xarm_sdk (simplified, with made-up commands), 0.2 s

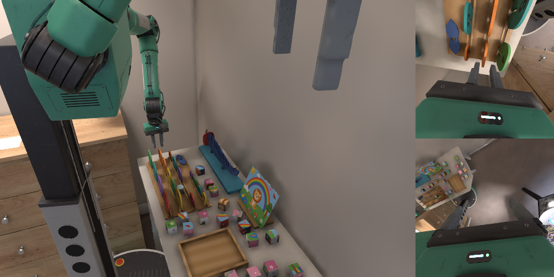R 420 -550 800, 0 0 -100, 0 -100 0, 110. L 169 403 116, 0 0 -100, -96 -27 0, 25. Base. Camera 292 -847 889, 8 85 -52, 99 -11 -2
right.set_servo_cartesian([420.3, -549.8, 800.1, -180.0, 0.1, 0.0])
right.set_gripper_position(850)
left.set_servo_cartesian([169.3, 403.4, 116.5, 179.7, -0.1, -74.5])
left.set_gripper_position(191)
base.move(0.0, 0.0, 0.0)

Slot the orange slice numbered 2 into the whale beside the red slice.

right.set_servo_cartesian([420.0, -549.7, 800.3, -179.9, 0.2, 0.0])
left.set_servo_cartesian([170.2, 404.1, 112.7, 179.7, -0.2, -74.5])
base.move(0.1, -0.1, 0.0)
